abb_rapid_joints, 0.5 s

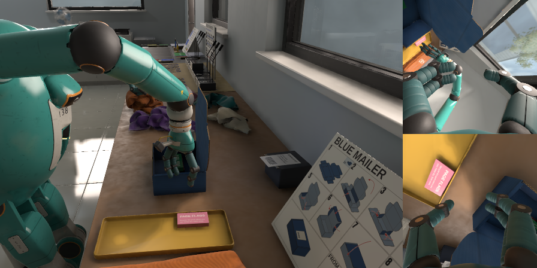R joints 101 52 -110 93 101 -57 -70, 484 -186 100, 0 0 -100, -58 82 0, 59, tips 0 -39 146, 12 37 147, -12 37 147. L joints 12 84 -25 138 -54 -9 -16, 412 168 305, 68 -73 -8, 51 39 77, 46, tips 0 32 130, 12 -31 131, -12 -31 131. Torso joints 482. Base. Camera 427 -1025 576, 13 92 -38, 99 -14 0
T_ROB_R: MoveAbsJ [100.5,51.7,-110.2,92.6,101.4,-57.1,-69.8], vmax, fine, tool0;
T_ROB_R: g_MoveTo 58.8;
T_ROB_R: Set_thumb [0.0,-38.7,145.7];
T_ROB_R: Set_index [11.5,37.3,146.9];
T_ROB_R: Set_middle [-11.5,37.0,146.7];
T_ROB_L: MoveAbsJ [12.4,84.0,-24.7,137.6,-53.9,-9.0,-15.7], vmax, fine, tool0;
T_ROB_L: g_MoveTo 46.1;
T_ROB_L: Set_thumb [0.0,32.2,129.7];
T_ROB_L: Set_index [11.5,-31.1,130.9];
T_ROB_L: Set_middle [-11.5,-30.8,130.7];
Set_torso [481.7];
Set_base [0.0,0.0,0.0];

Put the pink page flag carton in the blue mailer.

T_ROB_R: MoveAbsJ [95.9,57.3,-112.7,84.8,104.8,-54.5,-47.8], vmax, fine, tool0;
T_ROB_R: g_MoveTo 59.2;
T_ROB_R: Set_thumb [0.0,-38.2,145.7];
T_ROB_R: Set_index [11.5,37.2,146.9];
T_ROB_R: Set_middle [-11.5,36.7,146.8];
T_ROB_L: g_MoveTo 45.8;
T_ROB_L: Set_thumb [0.0,32.3,129.3];
T_ROB_L: Set_index [11.5,-31.2,130.8];
T_ROB_L: Set_middle [-11.5,-30.9,130.6];
